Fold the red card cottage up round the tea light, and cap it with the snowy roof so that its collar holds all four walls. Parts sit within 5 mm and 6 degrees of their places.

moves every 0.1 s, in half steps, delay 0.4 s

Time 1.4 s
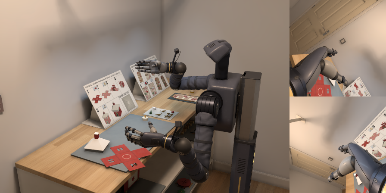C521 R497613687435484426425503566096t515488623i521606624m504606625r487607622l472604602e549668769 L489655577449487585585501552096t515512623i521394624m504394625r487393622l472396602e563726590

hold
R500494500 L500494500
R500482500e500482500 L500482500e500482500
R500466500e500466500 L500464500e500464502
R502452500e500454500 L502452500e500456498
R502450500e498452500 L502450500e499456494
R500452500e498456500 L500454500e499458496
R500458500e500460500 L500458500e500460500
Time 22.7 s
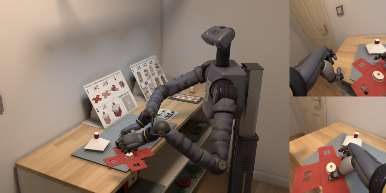C521 R471707625492587451401496510065t515492624i515599626m506543574r490540566l479539559e521665726 L474686578467587536594526521017t517476606i517430607m506457574r490460566l479461560e577697564

R475510536498464498500
R475510536498466498500
R476508534500468498500
R479506529500470498500
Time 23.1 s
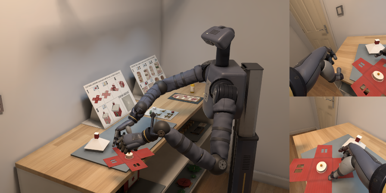C521 R466708633508587450402499482065t515492624i515600626m506543574r490540566l479539559e520660736 L474686578467587536594526521017t517476606i517430607m506457574r490460566l479461560e577697564

R489504516498482500500
hold
R502500500500498500500
hold
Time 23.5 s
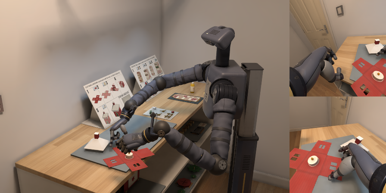C521 R461710640520586453408500460065t515492624i515600626m506543574r490540566l479539559e519657738 L474686578467587536594526521017t517476606i517430607m506457574r490460566l479461560e577697564

hold
hold
hold
hold
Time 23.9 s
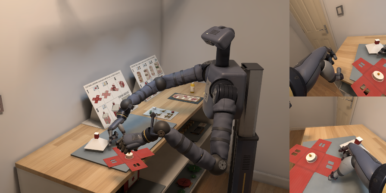C521 R460710642524586454412500453065t515492624i515600626m506543574r490540566l479539559e519658738 L474686578467587536594526521017t517476606i517430607m506457574r490460566l479461560e577697564

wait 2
R511512496
R518524493
R517526497
R513522498e500504500
R504520499
R500516500
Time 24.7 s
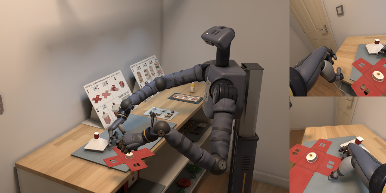C521 R462712641524586455412500453065t515492624i515600626m506543574r490540566l479539559e520660738 L474686578467587536594526521017t517476606i517430607m506457574r490460566l479461560e577697564

hold
Ri500503499
Rt498501500
hold
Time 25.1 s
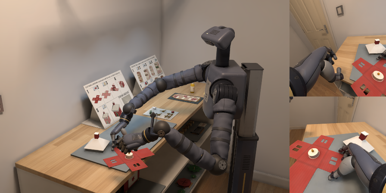C521 R463717641524586454412500453066t516491624i515600626m506543574r490540566l479539559e520661738 L474686578467587536594526521017t517476606i517430607m506457574r490460566l479461560e577697564

Rt498505500i499499499
Rt498514501i499490500
hold
Rt499509501
Rt498505500i500497500
Rt498505500i500495500
